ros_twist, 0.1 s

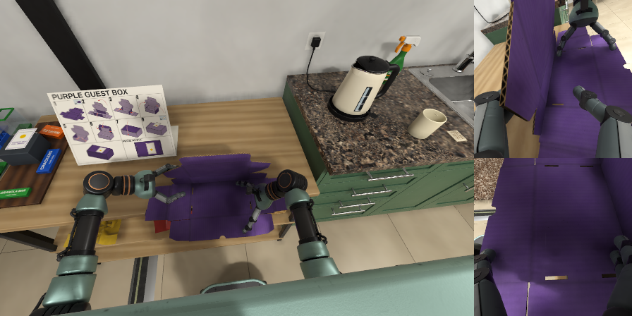R 420 -62 809, 7 64 -76, 100 -4 6, 126, tips 0 -90 135, 12 90 136, -12 90 137. L 486 146 914, 22 -84 -50, -94 -5 -34, 58, tips 0 39 145, 12 -36 146, -12 -38 146. Base. Head -7 54. Camera 123 -8 1532, 58 -7 -81, -12 -99 0

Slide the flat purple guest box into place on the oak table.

right_twist: {linear: {x: 0.000, y: 0.000, z: 0.000}, angular: {x: 0.00, y: 0.00, z: 0.00}}
right_gripper: {position: 0.126}
right_thumb: {thumb_x: 0.000, thumb_y: -0.001, thumb_z: -0.010}
right_index: {index_x: 0.000, index_y: 0.000, index_z: 0.000}
right_middle: {middle_x: 0.000, middle_y: 0.000, middle_z: 0.000}
left_twist: {linear: {x: 0.064, y: -0.020, z: 0.040}, angular: {x: -0.11, y: 0.42, z: 0.24}}
left_gripper: {position: 0.057}
left_thumb: {thumb_x: 0.000, thumb_y: 0.000, thumb_z: 0.000}
left_index: {index_x: 0.000, index_y: 0.000, index_z: 0.000}
left_middle: {middle_x: 0.000, middle_y: 0.000, middle_z: 0.000}
cmd_vel: {linear: {x: 0.000, y: 0.000}, angular: {z: 0.00}}
head: {pan: 0.00, tilt: 0.00}
